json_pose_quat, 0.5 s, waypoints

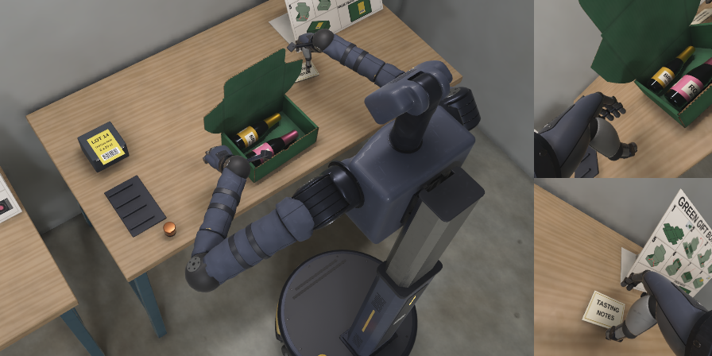R 698 -281 860, 1 0 -100, 93 -37 1, 84, tips 15 -3 125, 24 96 125, 6 97 125, -10 40 66, -22 39 60. L 457 231 913, 9 -1 -100, -98 18 -9, 59, tips 15 -10 124, 21 -83 126, 4 -84 125, -13 -84 122, -28 -86 109. Base. Camera -375 770 2502, 39 -34 -86, -60 -80 4
{"right": {"position": [0.698, -0.281, 0.860], "rotation": [0.003, 0.828, 0.561, 0.004], "gripper": 0.084, "thumb": [0.015, -0.003, 0.125], "index": [0.024, 0.096, 0.125], "middle": [0.006, 0.097, 0.125], "ring": [-0.010, 0.040, 0.066], "little": [-0.022, 0.039, 0.060]}, "left": {"position": [0.457, 0.231, 0.913], "rotation": [0.029, -0.640, 0.767, -0.033], "gripper": 0.059, "thumb": [0.015, -0.010, 0.124], "index": [0.021, -0.083, 0.126], "middle": [0.004, -0.084, 0.125], "ring": [-0.013, -0.084, 0.122], "little": [-0.028, -0.086, 0.109]}, "base": [0.000, 0.000, 0.000]}

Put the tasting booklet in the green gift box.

{"right": {"position": [0.697, -0.284, 0.793], "rotation": [0.003, 0.830, 0.558, 0.003], "index": [0.024, 0.096, 0.126], "little": [-0.021, 0.039, 0.060]}, "left": {"position": [0.458, 0.231, 0.912], "gripper": 0.058, "thumb": [0.015, -0.009, 0.124], "index": [0.021, -0.084, 0.126], "little": [-0.027, -0.085, 0.109]}}
